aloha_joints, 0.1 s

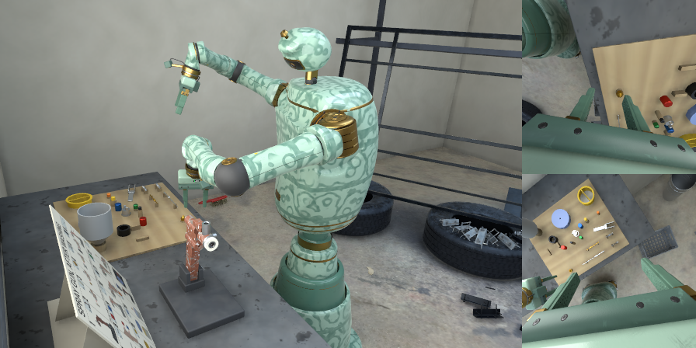R joints 117 64 -85 115 131 -117 91, 469 -305 354, 35 0 -94, -1 -100 0, 110. L joints 83 19 -91 101 -131 90 -35, 433 -7 99, 3 -21 -98, 100 -1 4, 50. Torso joints 337. Base. Camera 508 1232 708, -21 -90 -37, -98 22 4
[1.450, 0.337, -1.582, 1.764, -2.279, 1.567, -0.614, 0.46, 2.049, 1.118, -1.479, 2.013, 2.288, -2.034, 1.585, 1.00, 0.337, 0.000, 0.000, 0.000]

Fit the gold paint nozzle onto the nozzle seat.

[1.481, 0.149, -1.650, 1.508, -2.244, 1.596, -0.760, 0.46, 2.049, 1.118, -1.479, 2.013, 2.288, -2.033, 1.585, 1.00, 0.337, 0.000, 0.000, 0.000]
